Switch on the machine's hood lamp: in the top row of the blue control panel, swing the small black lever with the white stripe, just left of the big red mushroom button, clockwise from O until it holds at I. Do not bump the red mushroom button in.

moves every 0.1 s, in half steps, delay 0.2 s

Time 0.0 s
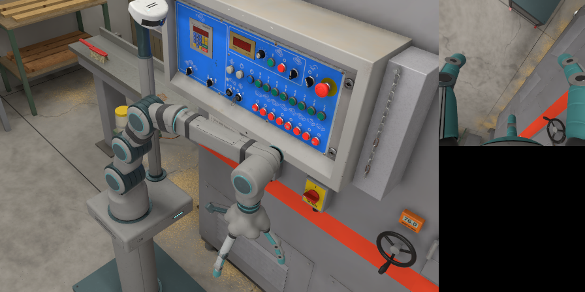C539 R524747442500600500572500569184t500394679i591553679m409553679e451687520

hold
Rt500509504i496498502m504498502
Rt500545512i479490509m521488509
Rt500584508i454478512m544474512
Rt500610486i441471509m556467509
Rt500593470i449474502m549470502
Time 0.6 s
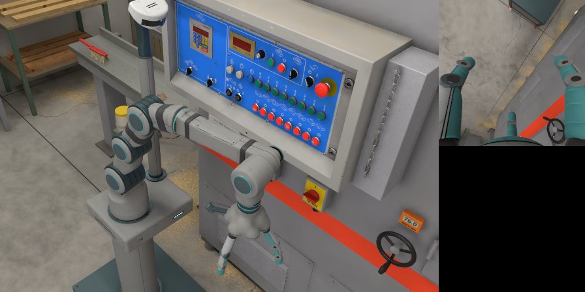C539 R524747442500600500572500569105t500459691i562539690m437536690e451687520

Rt500552474m530482498
Rt500519487i490495499m509494499
Rt500505496i498499499m502499499
Rt500493506i496496490m504498490
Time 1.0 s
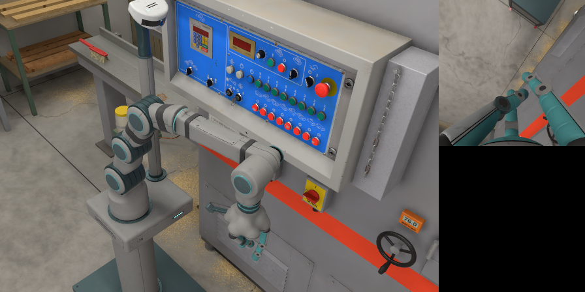C539 R524747442500600500572500569040t500530663i523519690m474514690e451687520

Rt500484510i495493469m507497469
Rt500475514i503496449m500501449
Rt500478510i508501455m494504456
Rt500487506i507504473m493505474
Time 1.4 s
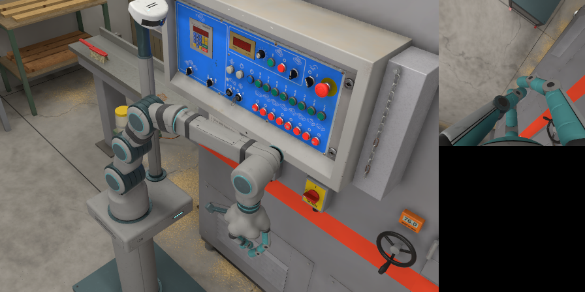C539 R524747442500600500572500569019t500518671i517510660m483509660e451687520

Rt500492503i504503494
Ri503502497m498502497
Rt500497501m499501498
R504492511505510496500
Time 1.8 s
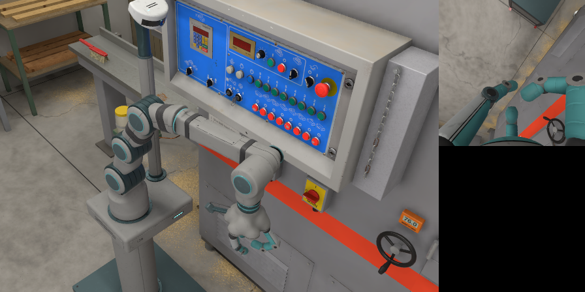C539 R524747442500600500572500569018t500500679i524514633m476514633e451687520

R509480527511524490500
R517464543520538483500
R521454556526550478500
R524446564533556478500
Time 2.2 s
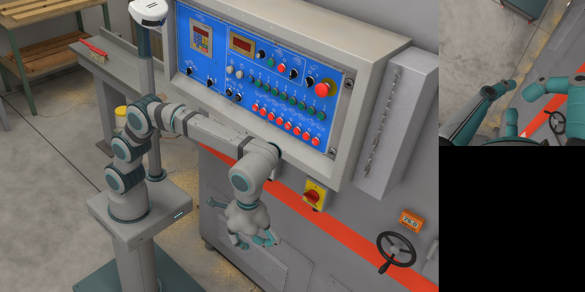C539 R527741449510599509585486551019t500500679i525515632m475514632e449686521

R525444568538558481500
R525442568543556483500
R524438566545552485500
R524436566549550488500
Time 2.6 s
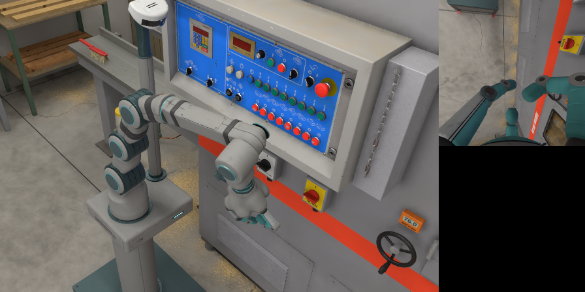C539 R532730463529592525594468511019t500500679i525515632m475514632e443683524

R524434566549548490500
R524434566552546493500
R522432566555544494500
R522430564558540497500
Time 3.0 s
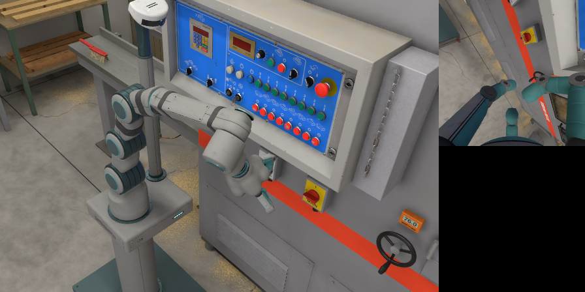C539 R539714480550575544585467459019t500500679i525515632m475514632e438681528

R519424563560536497500
R519426563561532498500
R517424564562528502500
R517422562565524503500
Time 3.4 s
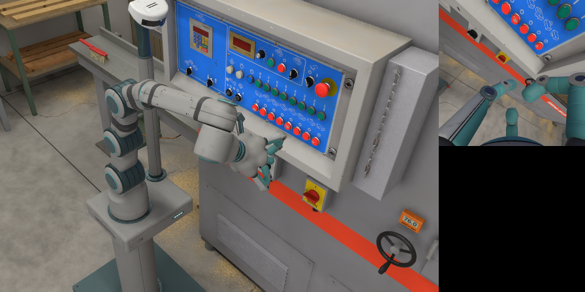C539 R543699492562555555571488431019t500500679i525515632m475514632e432679533

R514420561565522503500
R512420559565516505500
R512420559567512505500
R510424554563508506500
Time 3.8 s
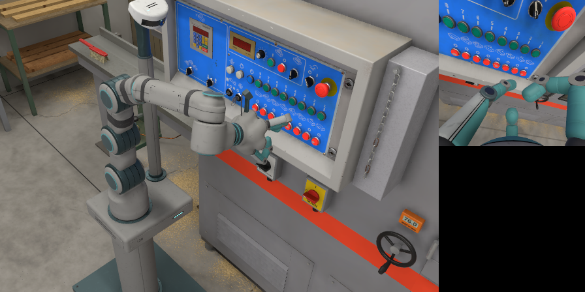C539 R547681506570529565559527424019t500500679i525515632m475514632e427678537

R505430547555504507500
R504446537544500506500
R503460527532500502500
R503478514519500500500
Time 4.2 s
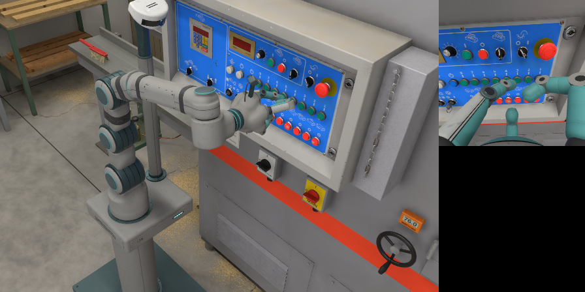C539 R549664518572504569553561441019t500500679i525515632m475514632e423678541

hold
hold
R503498501500500500500
R523492505
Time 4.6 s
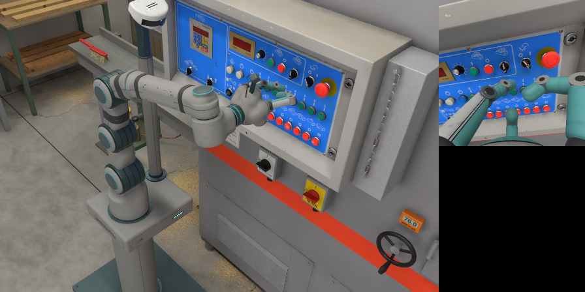C539 R549662519572500569553564445019t500500679i525515632m475514632e423678542

R545486508
R553486512
R548488517
R536492519
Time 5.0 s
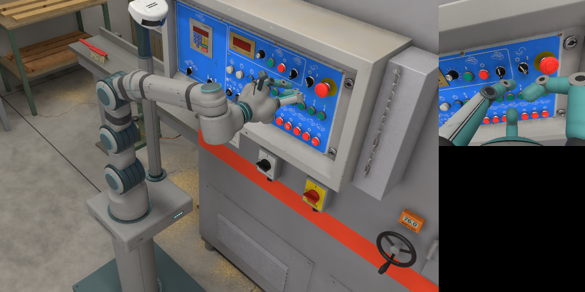C539 R557659521572500570553564445019t500500679i525515632m475514632e427678539

R526494514
R516494503
R513492494
R511490490
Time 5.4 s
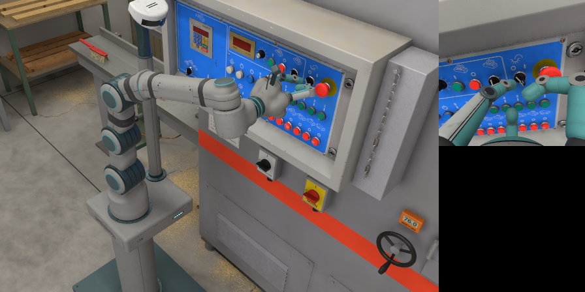C539 R563658523572500569553564445019t500500679i525515632m475514632e430678537

R511492490
R511490488
R513488489
R513492489t500503499
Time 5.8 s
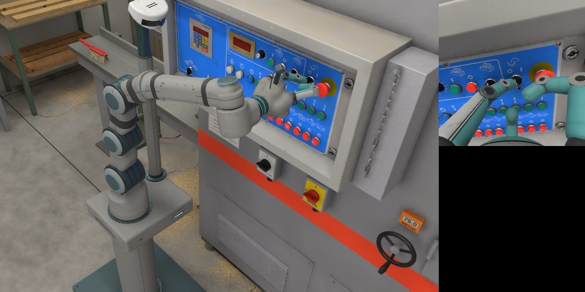C539 R565656522572500570553564445021t500498680i525515632m475514632e432679535

R511496490
R509500489t500505498
R509500490t500504498
Rt500505497
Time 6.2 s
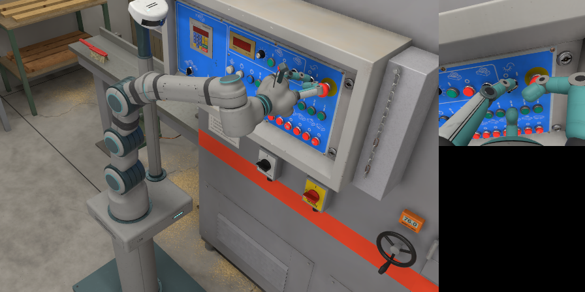C539 R566655520572500570553564445021t500498681i525515632m475514632e434679533

hold
Rt500506496
Rt500507496
R501502496t500507496
R495498497t500507496
R487492498t500507495
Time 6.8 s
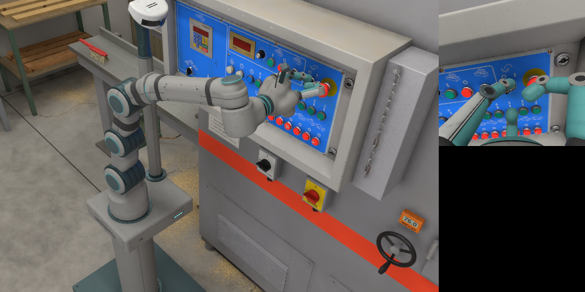C539 R567654520572500570553564445020t500498680i525515632m475514632e435680533

R473494490t500507496
R457500479t500501499
R438510466t500496503
R426516462
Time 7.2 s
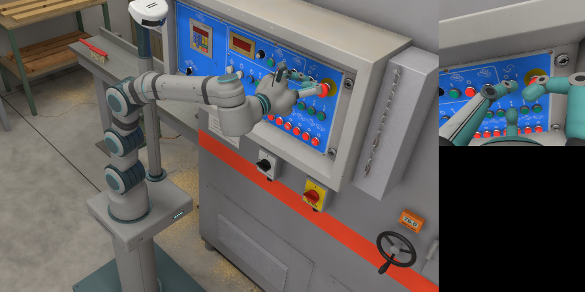C539 R563653518572500569553564445022t500505676i525515632m475514632e432679534

R426524462
R432526466t500498501
R449522475
R466516486
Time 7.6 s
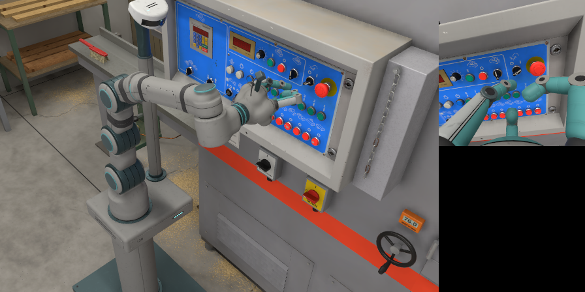C539 R548658510573500569553564445020t500501678i525515632m475514632e426678538

R483510493
hold
R500500500
hold
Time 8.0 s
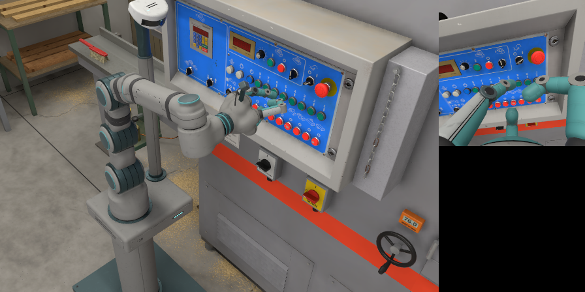C539 R541661507572500569553564445019t500500679i525515632m475514632e425678539

Ri500500501m500500501
Rt500485506i503502514m496502514
Rt500451512i521512538m478512538
Rt500417505i548528545m451528545
Rt500416494i558533530m441534530
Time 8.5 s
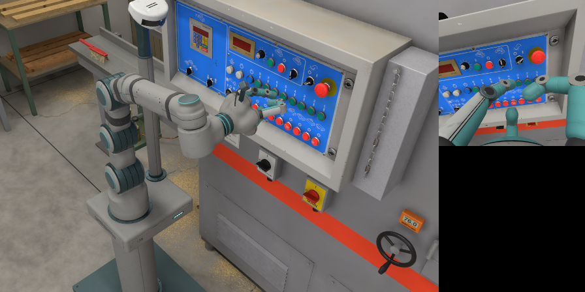C539 R541661507572500569553564445040t500481686i530518650m470517650e425678539

Rt500445489i541523510m459524510
Rt500474491i522512498m478513498
Ri508505498
hold
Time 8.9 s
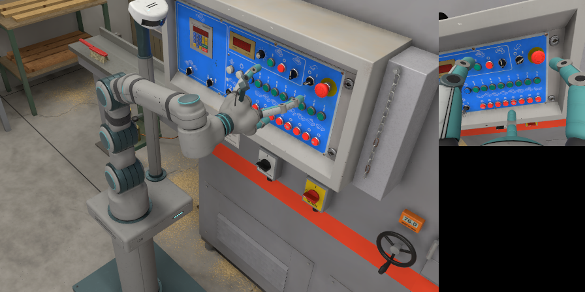C539 R541661507572500569553564445180t500399681i586549680m414550681e425678539

hold
hold
hold
hold
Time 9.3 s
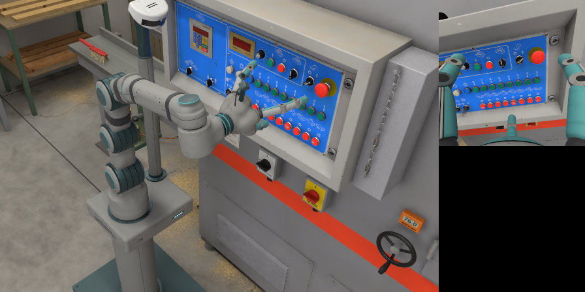C539 R541661507572500569553564445184t500394678i592553679m409553679e425678539

hold
hold
hold
hold
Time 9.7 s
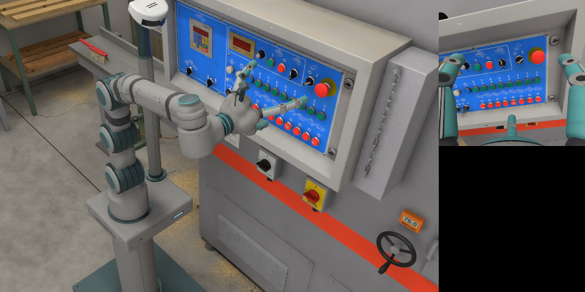C539 R541661507572500569553564445184t500394678i592553679m409553679e425678539

hold
hold
hold
hold
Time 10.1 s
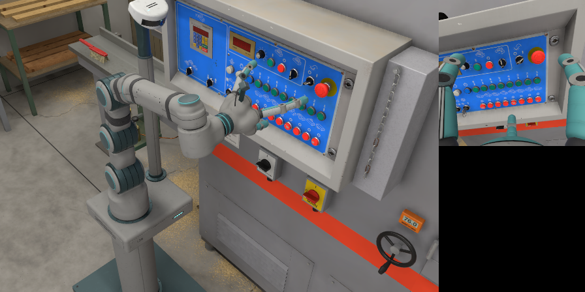C539 R541661507572500569553564445184t500394678i592553679m409553679e425678539

done
